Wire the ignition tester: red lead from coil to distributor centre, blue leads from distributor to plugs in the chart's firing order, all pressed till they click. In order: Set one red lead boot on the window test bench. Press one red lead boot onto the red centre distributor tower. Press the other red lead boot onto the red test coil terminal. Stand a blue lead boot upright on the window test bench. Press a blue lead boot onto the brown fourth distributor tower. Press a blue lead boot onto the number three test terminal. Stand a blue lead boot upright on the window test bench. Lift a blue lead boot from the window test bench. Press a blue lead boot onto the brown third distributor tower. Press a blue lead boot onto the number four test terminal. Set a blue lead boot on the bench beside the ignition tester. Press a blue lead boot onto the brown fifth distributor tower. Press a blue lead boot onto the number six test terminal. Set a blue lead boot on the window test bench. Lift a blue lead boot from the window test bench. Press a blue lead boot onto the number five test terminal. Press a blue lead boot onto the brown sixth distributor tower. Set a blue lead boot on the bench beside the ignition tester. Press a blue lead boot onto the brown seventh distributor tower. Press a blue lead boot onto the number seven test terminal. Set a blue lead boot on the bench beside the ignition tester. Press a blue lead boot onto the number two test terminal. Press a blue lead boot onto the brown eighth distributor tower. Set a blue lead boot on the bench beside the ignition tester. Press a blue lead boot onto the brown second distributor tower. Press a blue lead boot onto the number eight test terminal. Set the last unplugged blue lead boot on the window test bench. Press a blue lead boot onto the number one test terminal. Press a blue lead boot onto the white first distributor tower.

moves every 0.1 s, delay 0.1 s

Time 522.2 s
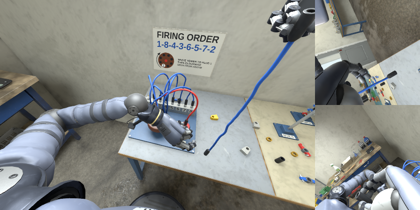C548 R555513298429528435433505574011t516533624i524558625m507559625r490543556l478542551e624556257 L527604300577551538464484592064t515493625i524413625m506413625r490460566l478461560e407593306

R533519503513499501500e505511489 L517527481505497495500
R527519500512499501500e505510489 L516526483504497495500
R521517498510499501500e505509488 L516525485504498496500
R516516495509499501500 L515524489504498497500
R512516493508499500500 L515523491503498497500
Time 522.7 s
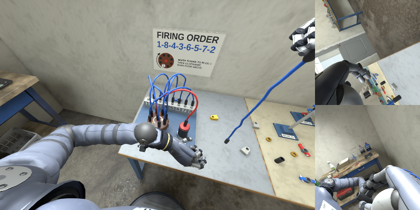C548 R571523299430540442432487573011t516533624i524558625m507559625r490543556l478542551e626562251 L536618291579541546459480589064t515493625i524413625m506413625r490460566l478461560e414607297

R507515490506499500500 L514522494502499498500
R502515487504499500500 L513521497502499498500
R498514484503500500500 L512520500
R495513482502500500500 L513520502
R493510481 L513517504
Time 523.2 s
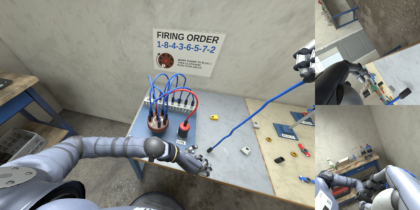C548 R573531292430545445432481571011t516533624i524558625m507559625r490543556l478542551e629567241 L544629290579537549456479587064t515493625i524413625m506413625r490460566l478461560e419613293

R492507481 L513514506
R492506482 L513513507
R491506482 L513513507
R492505483 L512512506e511504500
R493505484 L511511505
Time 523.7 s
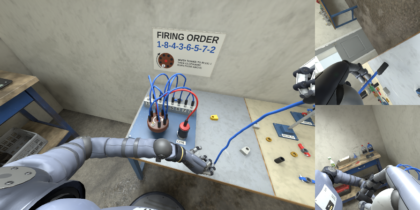C548 R568535282430546445432480570011t516533624i524559625m507559625r490543556l478542551e632568230 L551637293579537549456478587064t515493625i524413625m506413625r490460566l478461560e426614294

R494504486 L509509504
R494503488 L508508504
R495503490e501502490 L507507504
R496502492e500506493 L506505503
R497502495e499507497 L504504502
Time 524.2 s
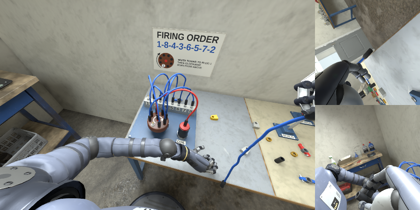C548 R565537275430545445432480570011t516533624i524559625m507559625r490543556l478542551e633568224 L556642295579537549456478587064t515493625i524413625m506413625r490460566l478461560e430615295

R498501496e499506498 L503503501
Re499504500
hold
R500500500
hold
